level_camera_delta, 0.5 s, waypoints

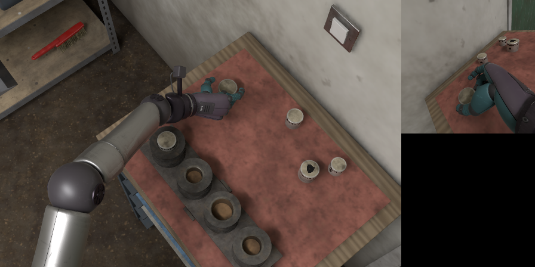R 59 1244 669, 32 56 76, 92 0 -39, 45, tips 15 6 124, 15 88 126, 6 43 74, -10 40 66, -21 39 60. Camera 1329, -1 92 39, 100 1 0

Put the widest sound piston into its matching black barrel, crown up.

R501531507500500500493t500505500i500496500m500500500r500500500l500500499
